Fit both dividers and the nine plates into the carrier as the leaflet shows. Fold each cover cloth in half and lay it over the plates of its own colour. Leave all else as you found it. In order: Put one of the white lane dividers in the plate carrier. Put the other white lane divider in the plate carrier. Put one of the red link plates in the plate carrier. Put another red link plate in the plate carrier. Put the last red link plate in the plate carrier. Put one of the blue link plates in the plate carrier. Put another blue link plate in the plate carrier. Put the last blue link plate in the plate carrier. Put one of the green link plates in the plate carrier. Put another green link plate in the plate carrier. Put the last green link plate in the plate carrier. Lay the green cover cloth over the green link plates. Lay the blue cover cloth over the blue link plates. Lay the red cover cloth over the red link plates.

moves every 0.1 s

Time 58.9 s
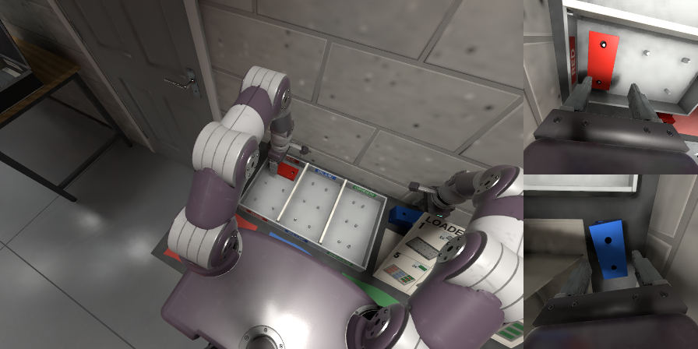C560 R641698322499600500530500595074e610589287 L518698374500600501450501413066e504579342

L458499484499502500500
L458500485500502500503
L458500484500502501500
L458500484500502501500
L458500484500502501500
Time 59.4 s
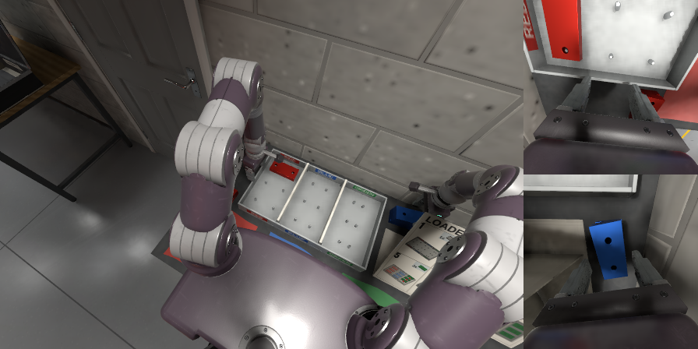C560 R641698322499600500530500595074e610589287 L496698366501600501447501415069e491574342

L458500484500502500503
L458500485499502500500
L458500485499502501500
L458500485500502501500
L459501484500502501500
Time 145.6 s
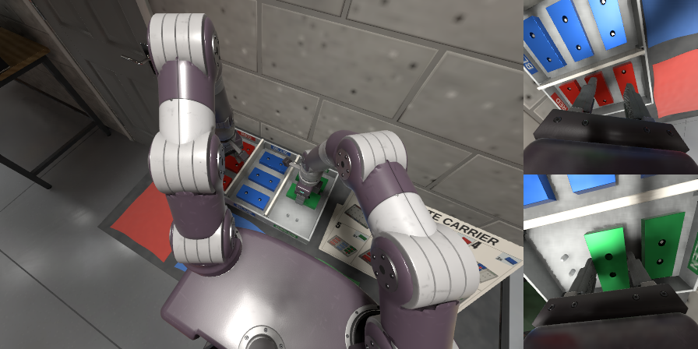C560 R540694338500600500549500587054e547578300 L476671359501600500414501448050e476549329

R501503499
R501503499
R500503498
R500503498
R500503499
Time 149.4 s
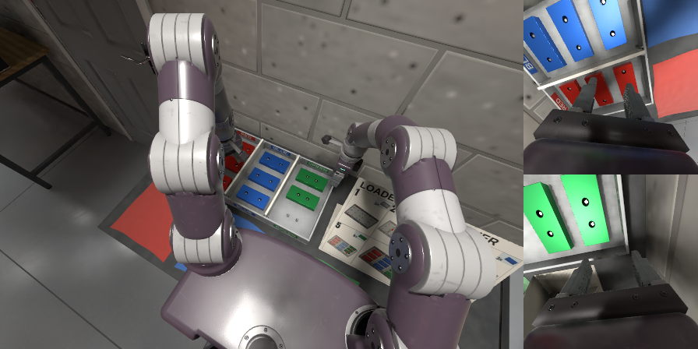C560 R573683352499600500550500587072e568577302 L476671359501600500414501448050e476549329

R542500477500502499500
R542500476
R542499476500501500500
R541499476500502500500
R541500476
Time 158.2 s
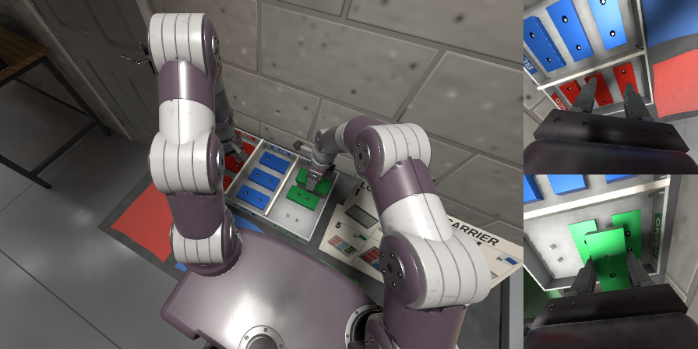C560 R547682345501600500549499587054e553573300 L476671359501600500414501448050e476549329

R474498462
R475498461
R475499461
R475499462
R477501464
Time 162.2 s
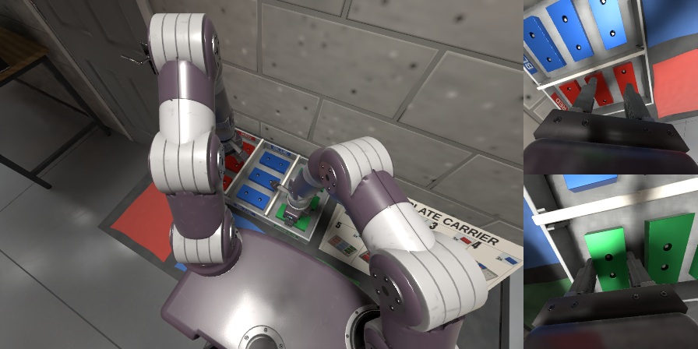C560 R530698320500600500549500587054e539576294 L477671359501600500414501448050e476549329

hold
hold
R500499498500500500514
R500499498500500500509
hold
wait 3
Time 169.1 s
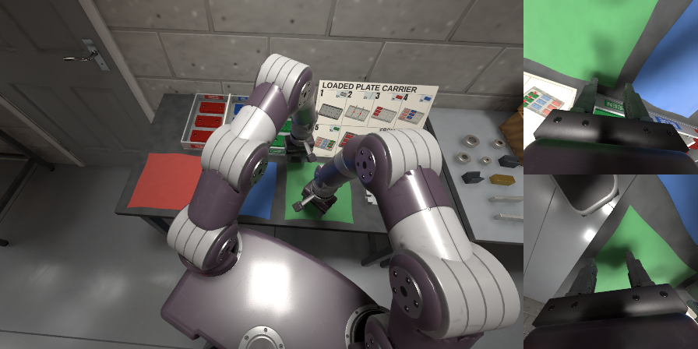C560 R547689323500600500428499570052e551569293 L537686371500600500401500488047e514571337

R508503500500483499497 L529506505501505500500
R508503500500482499500 L529506505500505500500
R508503501500482500500 L528507505500506499500
R508504501500482500500 L526508504500506499500
R508505500500482500500 L523509503501506499500
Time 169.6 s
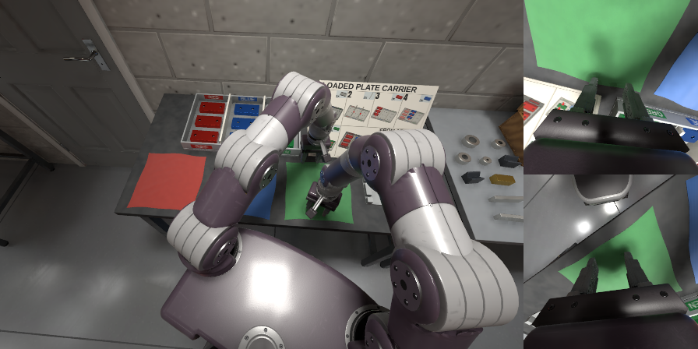C560 R551691324500600500410500543049e554570295 L552690374500600500400500498047e522580337

R509506500500482500500 L518511501501506499500
R508507500501483499497 L514512500500505500500
R507509500501485499500 L510511499500504500500
R506510499500487500500 L507509499501503499500
R505509499500491500500 L505507499501503499500
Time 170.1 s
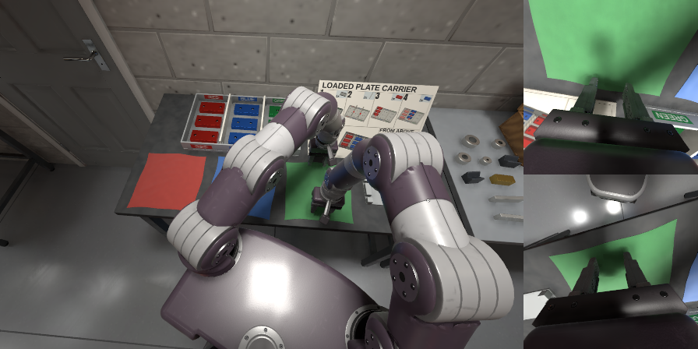C560 R555696325500600500401500514046e556574297 L559696374500600500400500506047e526588337

R503507499500494500500 L504505499
R501504499500496500500 L502502499500501500500
hold
hold
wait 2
R500499499
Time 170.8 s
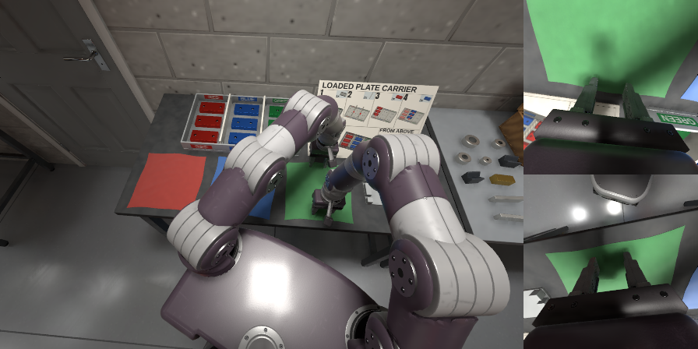C560 R556698325500600500400500508046e557576298 L560698374500600500400500508047e527590337

R499499499
hold
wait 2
R499502499 L500503499
R499505499 L500506500
R498506499 L499508500
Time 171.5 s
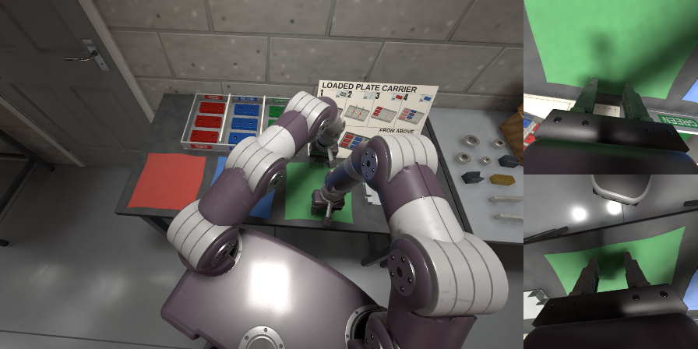C560 R555699325500600500400500508046e557577298 L560699374500600500400500508047e527592337

R498506499501501499500 L499508500
hold
R499500498500500500500 L500501499
hold
hold
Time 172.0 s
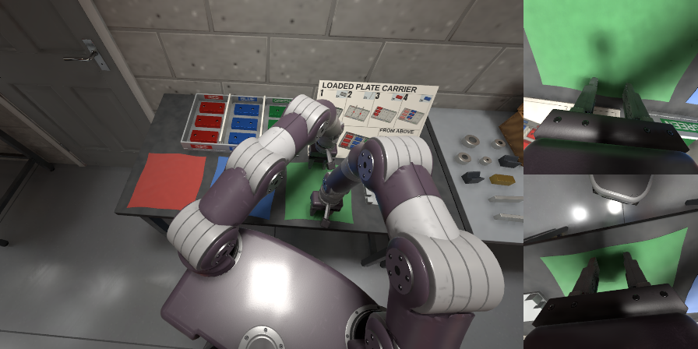C560 R555701324500600500400500508046e556578299 L560702374500600500400500508047e527594337

hold
hold
L500498499
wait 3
R500500500 L500500499
R500501500
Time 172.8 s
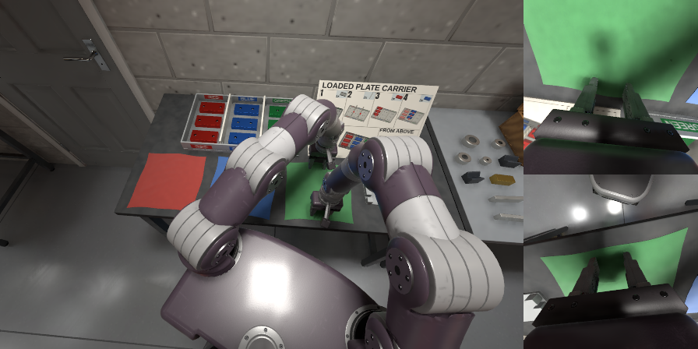C560 R555701325500600500400500508046e556578299 L560702374500600500400500508047e527594337

R500501499 L500501499
R500501499
R500502499 L500500499
L500500499
R499501499 L499501499
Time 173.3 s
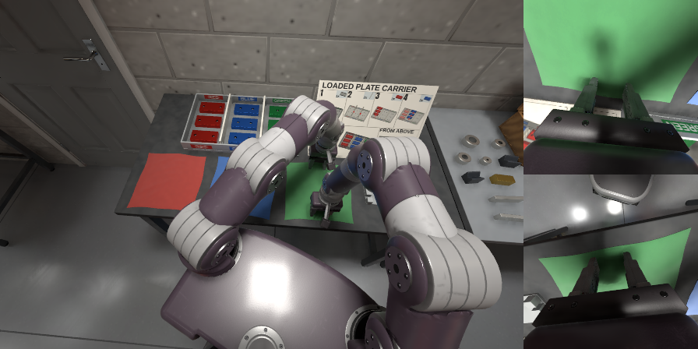C560 R555702325500600500400500508046e556580299 L560702374500600500400500508047e527594337

R499501499 L499501499
R500501499500500500496 L499501499500500500495
R500501499
R500501499 L500500499
L500501499
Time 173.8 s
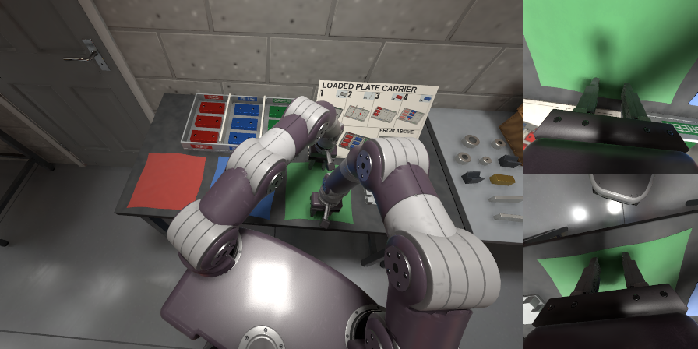C560 R555703325500600500400500508042e556580299 L560703374500600500400500508042e527595338

R500501499500500500494 L500502499500500500496
L500502499
R500502499 L500501499
L500501499
R500501499501500500496 L500501499500500500494
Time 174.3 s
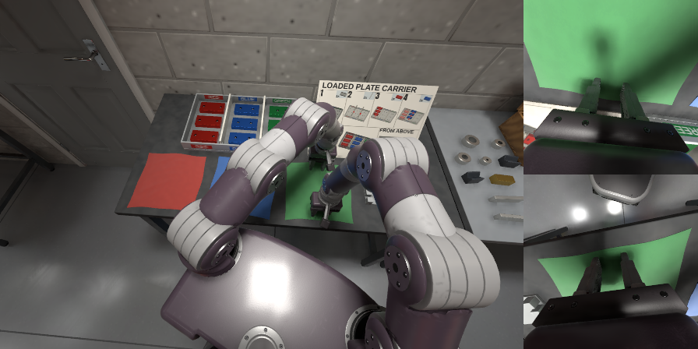C560 R555703325500600500400500508036e556580300 L560704374500600500400500508038e527596338

L500502499
hold
R500502499
R500502499500500500495 L500501499500500500496
hold
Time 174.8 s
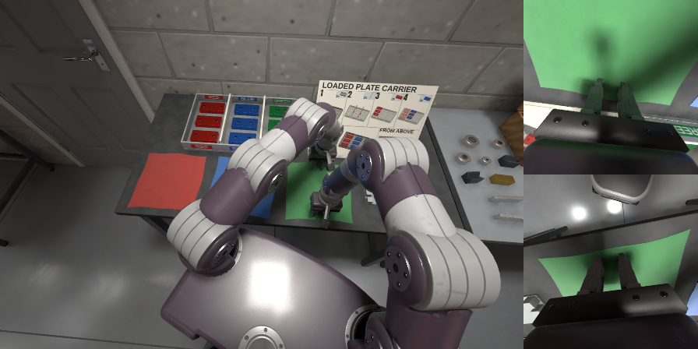C560 R555703325500600501400500508029e556580300 L561704374500600500400500508029e528596338

hold
R500501499
R500501499500500500496 L499502499500500500496
hold
L499501499
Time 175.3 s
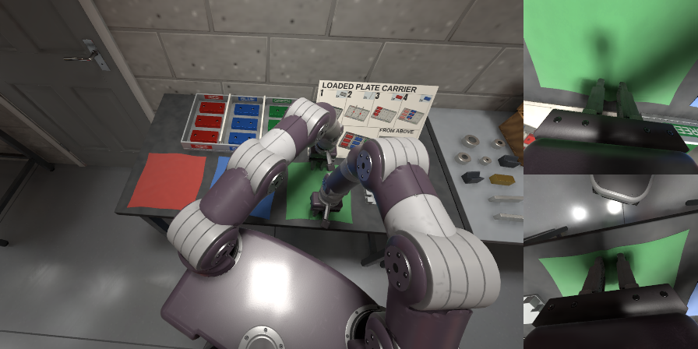C560 R555703325500600500400500508025e556580300 L560704374500600500400500508025e527596338

hold
R499502499500500500495 L500502499500500500495
hold
L499501499
R500501499
R500501499500500500496 L499502499500500500496
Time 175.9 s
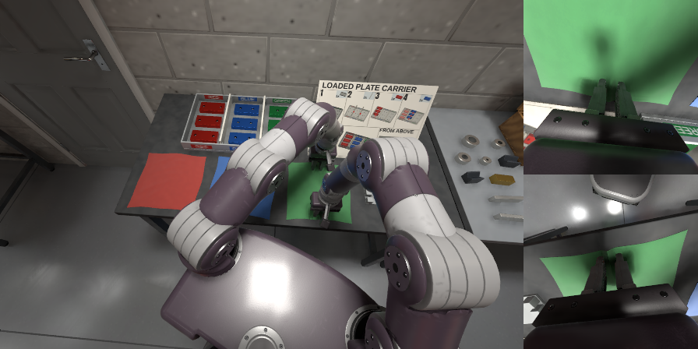C560 R555703325500600500400500508020e556580300 L560704374500600500400500508020e527596338

hold
R500502499
L500501499
R500502499501500500495 L500501499499500500494
L499502499
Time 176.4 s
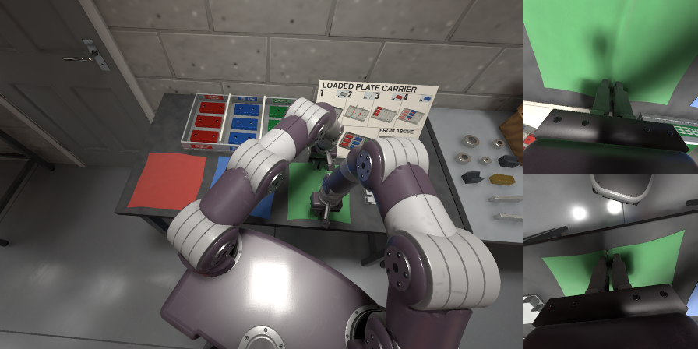C560 R555703325500600501400500508013e556580300 L561704374500600500400500508011e527596338

R500501499 L499502499500500500500
hold
R499502499500501500494 L499501499500500500494
R499502499500501500494 L499501499500500500494
R499502499500500500495
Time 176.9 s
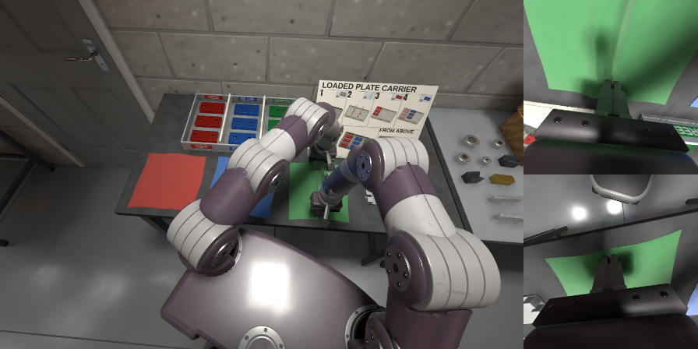C560 R555703325500600501400500509003e556580300 L560704374500600500400500508004e527596338

hold
R500501499 L499502500
hold
hold
R499502499 L499501499
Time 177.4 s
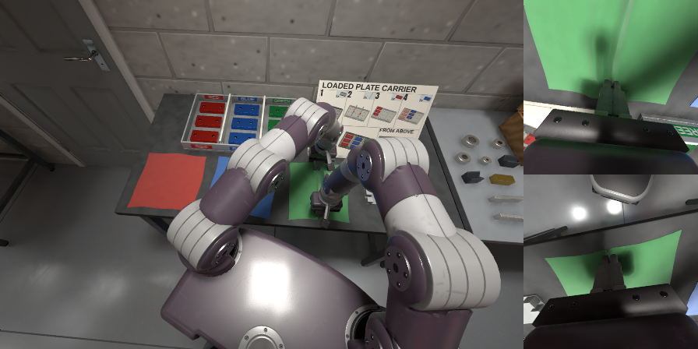C560 R555703325500600501400500508002e556580300 L560704374500600500400500508004e527596338

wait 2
L499502500
hold
R500501499
L499501500
R499502499
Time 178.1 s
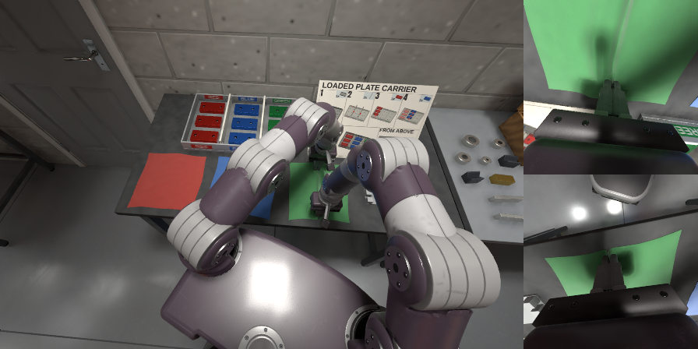C560 R555703325500600501400500508002e556580300 L560704374500600500400500508004e527596338

hold
L499502500
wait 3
L499501500
hold
hold
R500501499 L499502500
hold
hold
R499502499 L499501499
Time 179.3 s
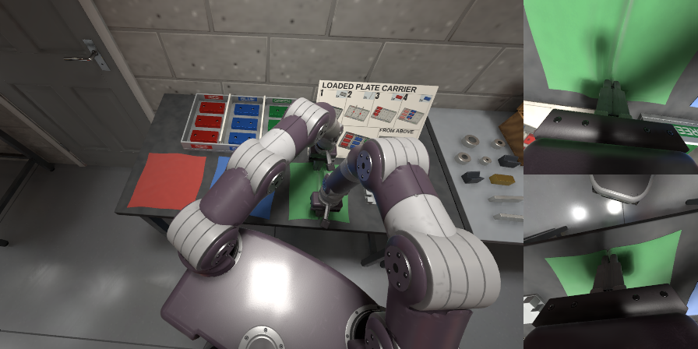C560 R555703325500600501400500508002e556580300 L560704374500600500400500508004e527596338

hold
L499502500
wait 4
R500501499 L499501500
hold
R499502499
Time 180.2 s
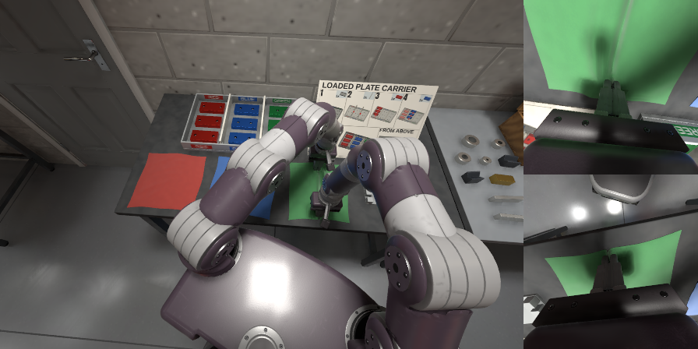C560 R555703325500600501400500508002e556580300 L560704374500600500400500508004e527596338

hold
L499502500
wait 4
L499501500
hold
R499501499
L499502500
hold
R500502499
L499501500
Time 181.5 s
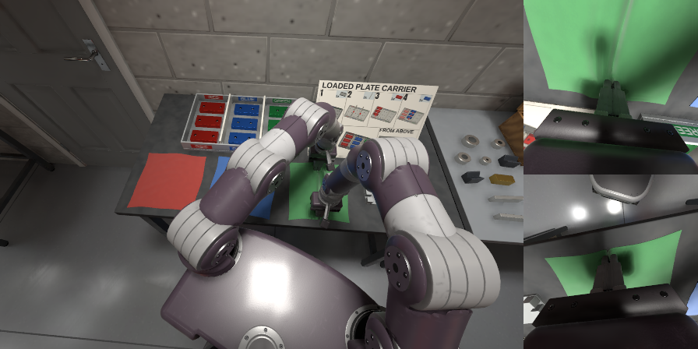C560 R555703325500600501400500508002e556580300 L560704374500600500400500508004e527596338

hold
hold
L499502500
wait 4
R499499499 L499499500
R499497499 L499497500
R500494498 L499494500
R500490498 L499490499
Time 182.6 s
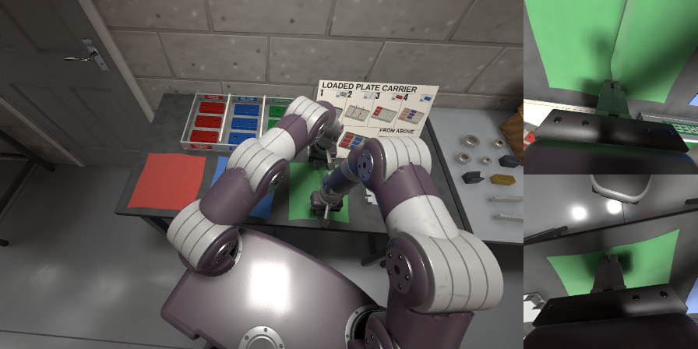C560 R555701325500600501400500508002e556579298 L560703374500600500400500508003e527595337

R499487498 L500487498
R499486498499500500500 L500485499
R500485499 L500484499
R500485499 L499484500
R500487499 L499487499
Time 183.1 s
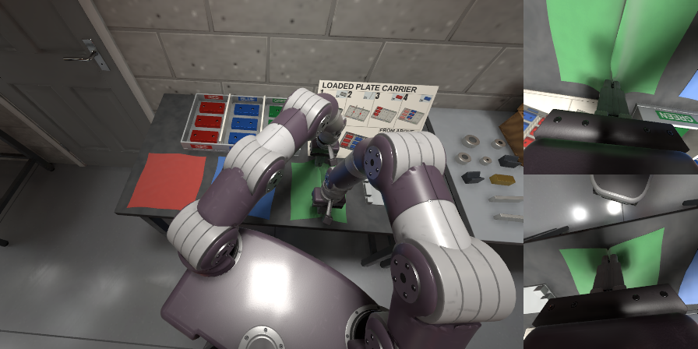C560 R555694324500600500400500508002e556573296 L560696374500600500400500508003e526589337

R500489499 L500489499
R500492499 L500492499
R500494499 L500493500
hold
hold
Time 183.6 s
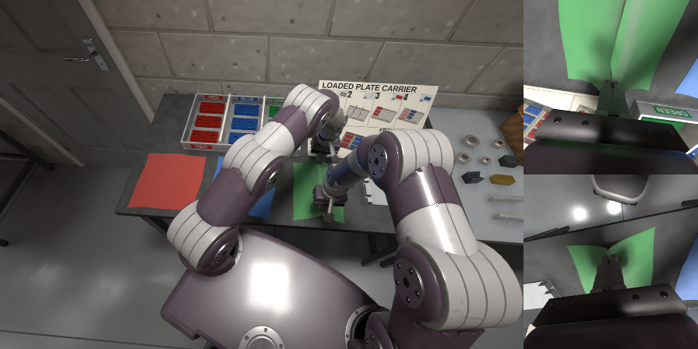C560 R555691325500600500400500508002e556570295 L560692374500600500400500508003e526586336

hold
R499499499
R499497499 L500497499
R500494499500500499500 L500494499
R500490498 L499490499500500499500
R500486498499500498500 L499486499
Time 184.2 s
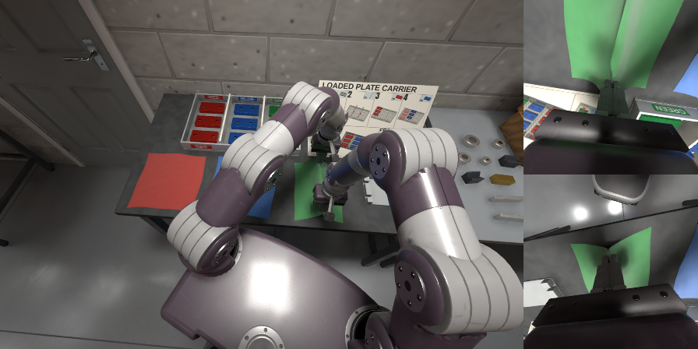C560 R555688324501600500400501508002e556568294 L560689374501600500400501508003e525584336

R500482499499500497500 L500481499500500498500
R500479499499500497500 L500478498500500497500
R500475499500500497500 L500475499500500497500
R500474499500500496500 L500474499500500497500
R501475499499500495500 L501474498500500496500
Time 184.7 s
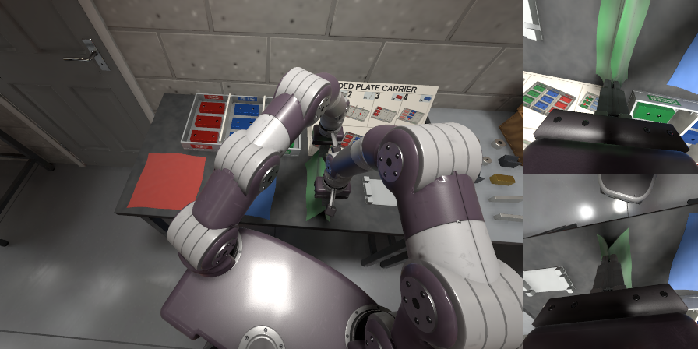C560 R555676325507600500401507508002e554560288 L561677374506600500401506508003e522575334

R501476499499500495500 L501475498499500495500
R502475499499500495500 L501475499499500495500
R502474499499500494500 L502475499499500494500
R502475499499500493500 L502475498499500494500
R502475499499500493500 L503474498500500493500
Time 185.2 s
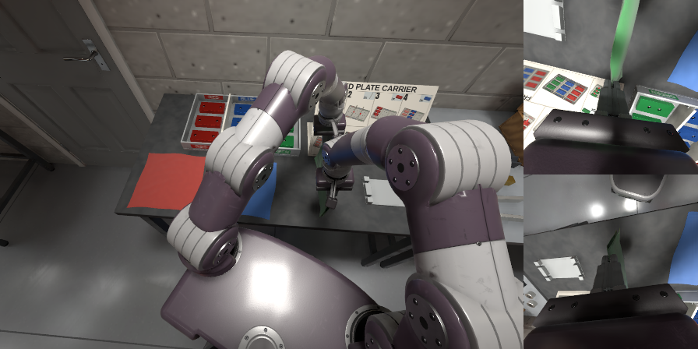C560 R556664325516599499402516508002e552553282 L562666374516599499402516508003e517566331

R502476499499500493500 L503476499500500494500
R503480499499500494500 L502479499499500495500
R502484499499500495500 L502484499499500496500
R501488499500500497500 L501488499500500497500
R501493499500500498500 L501492499500500498500
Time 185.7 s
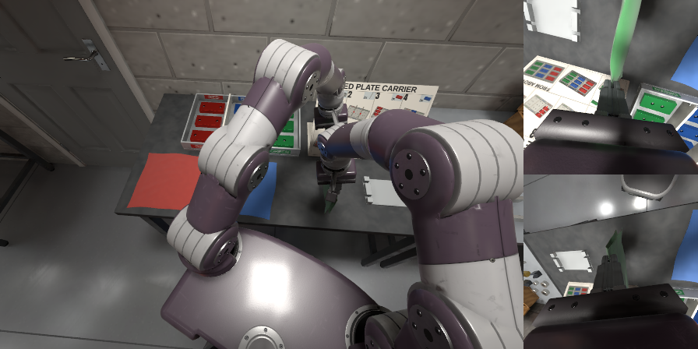C560 R557654325525597498404525508002e551549278 L563656374524597498403524508003e513560329

hold
R500499499
hold
hold
hold
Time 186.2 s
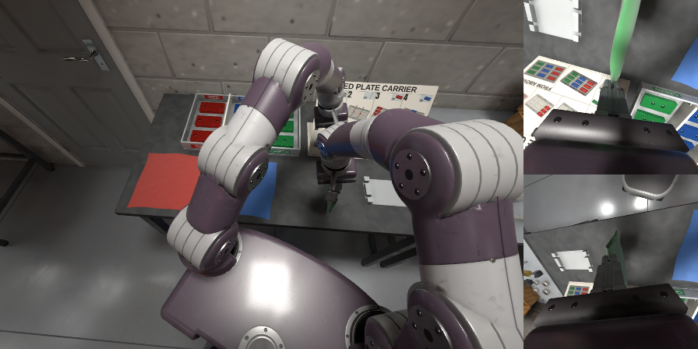C560 R557654325526597497404526508002e551549278 L563655374525597498404525508003e513559329

hold
hold
R500499499
hold
hold
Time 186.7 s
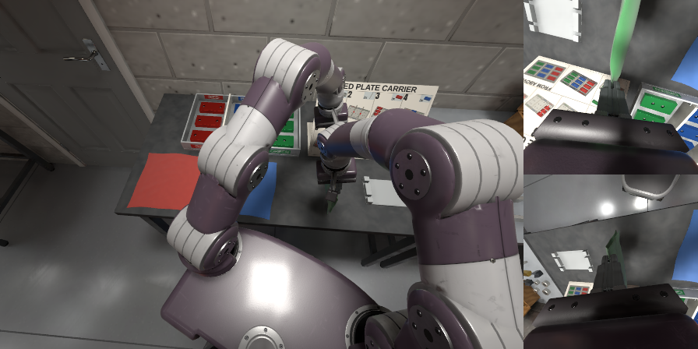C560 R557654325526597497404526508002e551549278 L563655374525597498404525508003e513559329

hold
hold
hold
hold
hold
hold
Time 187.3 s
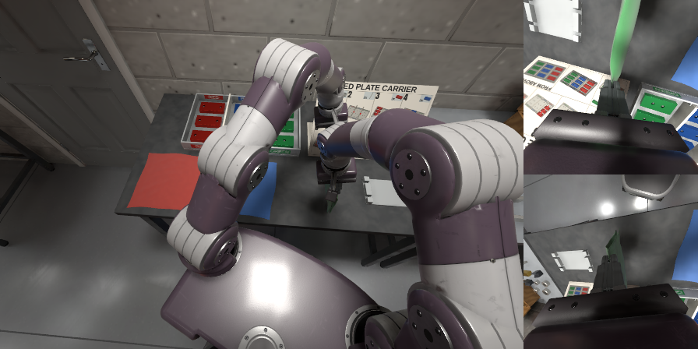C560 R557654325526597497404526508002e551549278 L563655374525597498404525508003e513559329

hold
hold
hold
B500508500
B500523500
B500539500
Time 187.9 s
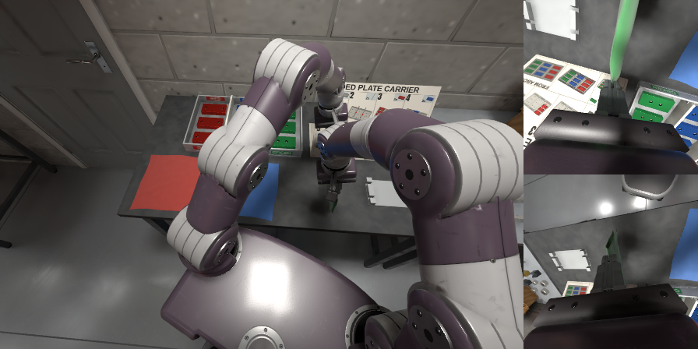C560 R556654325525597498404525508002e550549279 L562655374524597498403524508003e512559330

B500547501
B500547501
B501537500
B501521500
B503508500
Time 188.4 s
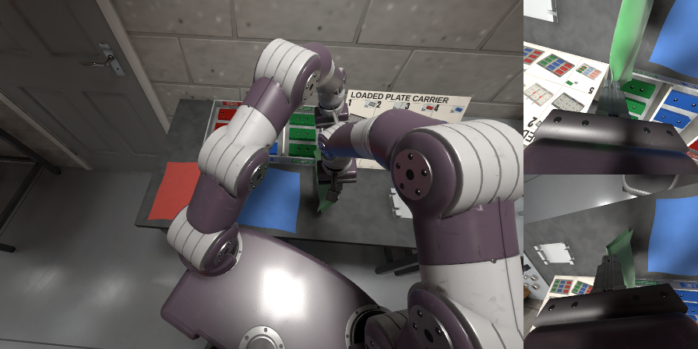C560 R559654324526596497404527508002e554549276 L565655373526597498404526508003e516559327

B512505500
B524510500
B536516500
L496503507499500499500 B545520499
B553523499
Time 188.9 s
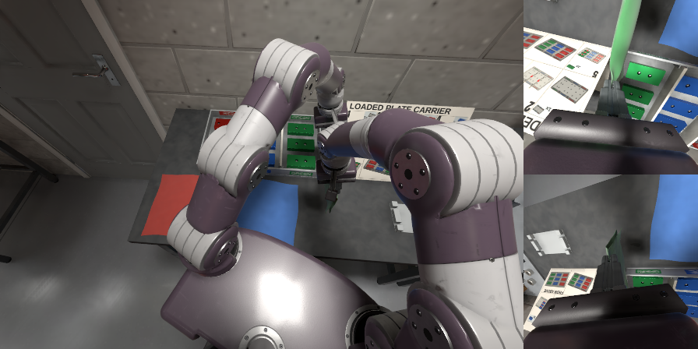C560 R557654325526597498404526508002e551549279 L563655374525597498404525508003e513559330

L501500501 B557526499
B559527499
B559526499
B555524500
B548521500
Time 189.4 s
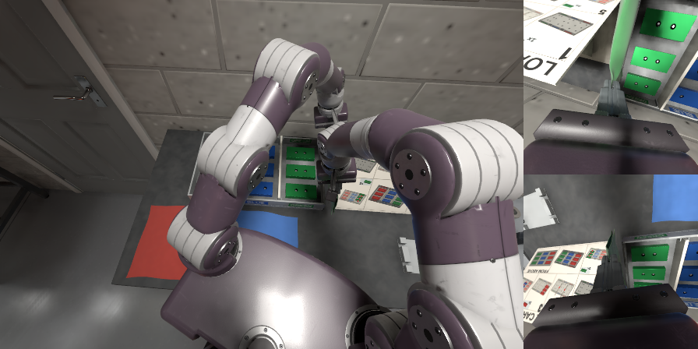C560 R557654324526597497404526508002e550549274 L563656373525597498404526508003e513559325

B540518500
B530513499
B517508499
hold
hold
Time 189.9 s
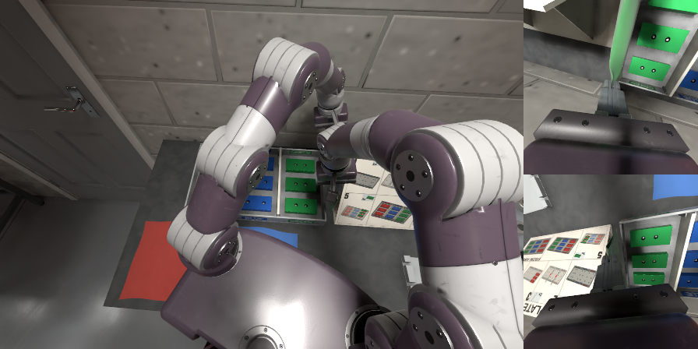C560 R557654323526597497404526508002e550548276 L563655373525597498404526508003e513559328

hold
hold
hold
hold
hold
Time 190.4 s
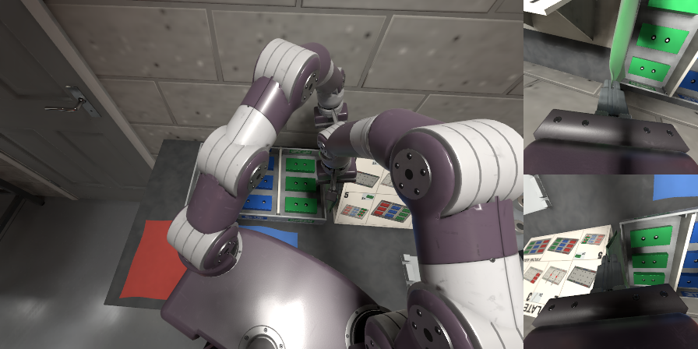C560 R557654324526597497404526508002e551549278 L563656374525597498404525508003e513559329

hold
hold
hold
hold
hold
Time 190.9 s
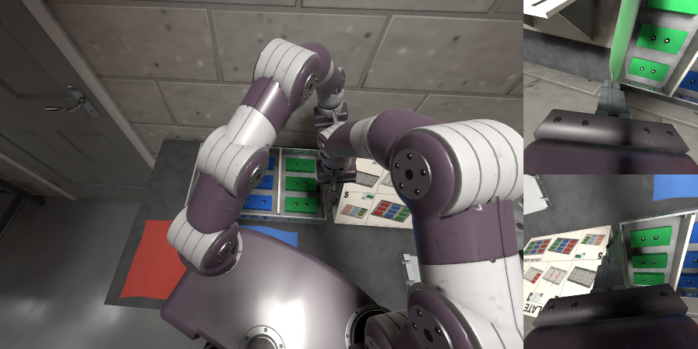C560 R557654325526597497404526508002e551549278 L563655374525597498404526508003e513559329

hold
hold
hold
hold
hold
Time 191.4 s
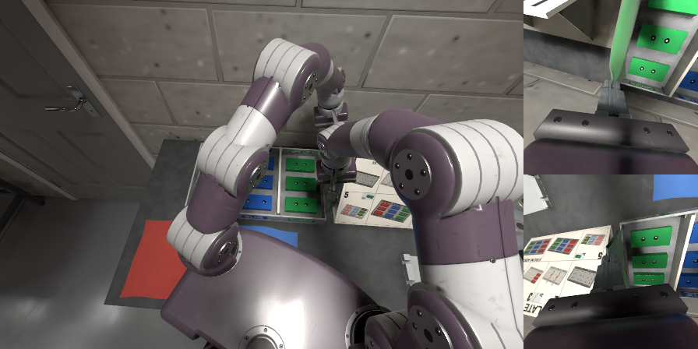C560 R557654325526597497404526508002e551549278 L563655374525597498404526508003e513559329

hold
hold
hold
hold
hold
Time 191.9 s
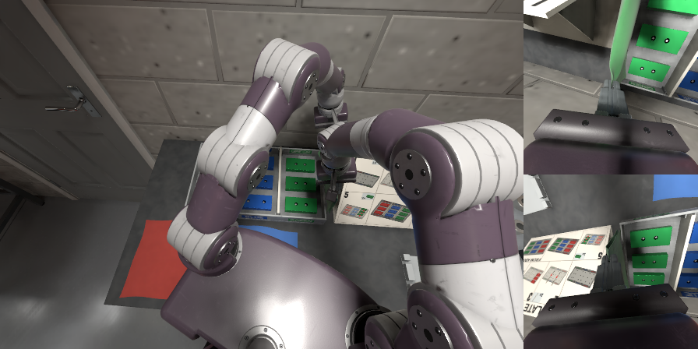C560 R557654325526597497404526508002e551549278 L563655374525597498404526508003e513559329

hold
hold
hold
hold
hold
hold
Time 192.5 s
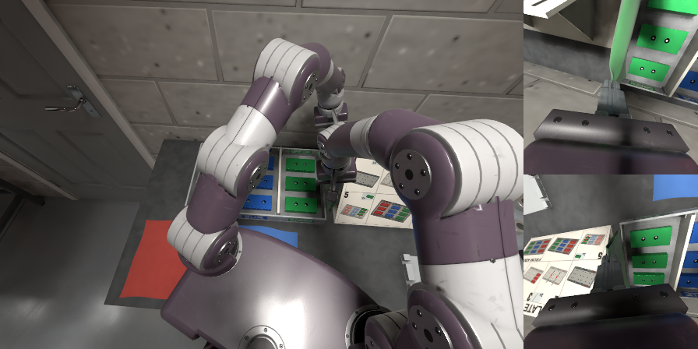C560 R557654325526597497404526508002e551549278 L563655374525597498404526508003e513559329

hold
hold
R501501499 L500501499
R501504500 L501504500
R502508501 L502507501
R503510501 L503510502
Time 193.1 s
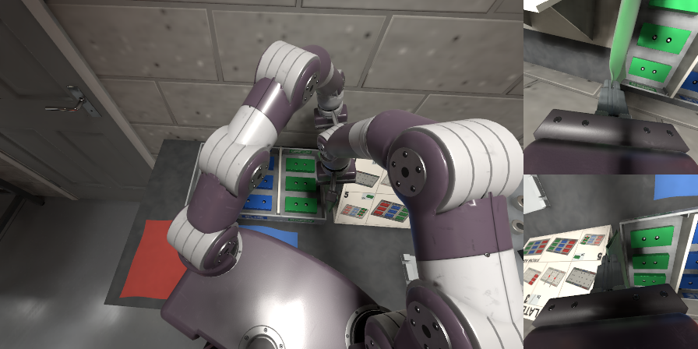C560 R558656325526597497404526508002e551550280 L564658374525597498404526508003e514561330

R504513501 L503513502
R504515502 L502515502
R499515502 L498514502500500499500
R493512502501499499500 L492513502500500498500
R487509501501500498500 L487509501
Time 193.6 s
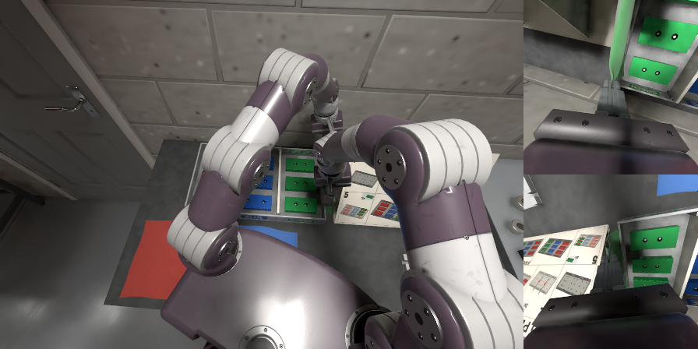C560 R557664327527596498404527507002e550555284 L562666376527596497404527508003e514565333

R484506500500500498500 L484505501501500498500
R483505500500500498500 L483504500500499497500
R484506500500500498500 L484506500
R485508500500500498500 L485508500500500498500
R486509500500500498500 L486509500500500498500
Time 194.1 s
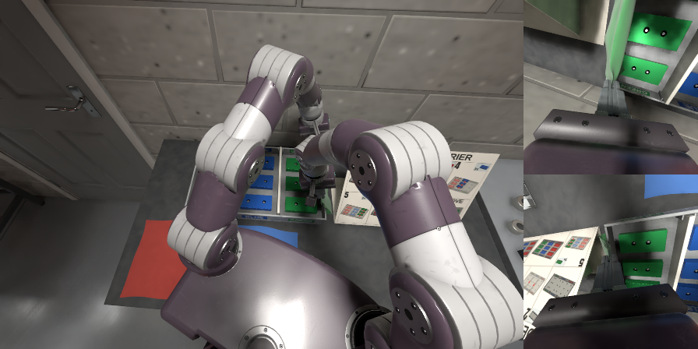C560 R549668327531595497405531508002e544559286 L554669377531595498405531507003e510565335

R486510500500500498500 L486509500500500498500
R486510500500500497500 L486510499500500498500
R487511500 L487510500500500497500
R487511500500500498500 L487510500500500497500
R487511500500499498500 L488511500500500498500
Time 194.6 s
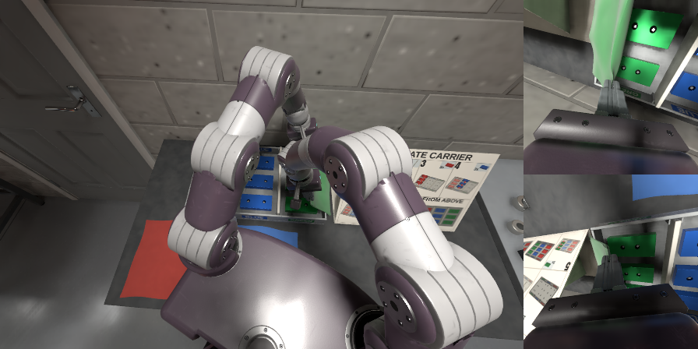C560 R542674328535593497407535507002e538565289 L547675377535594497407535507003e506567338

R488511499500499498500 L488512499500500498500
R489512499501500498500 L489512499500500498500
R489513500501500498500 L489512499500500498500
R489513500500500498500 L489512500500500498500
R490513500500500498500 L489513500500500498500
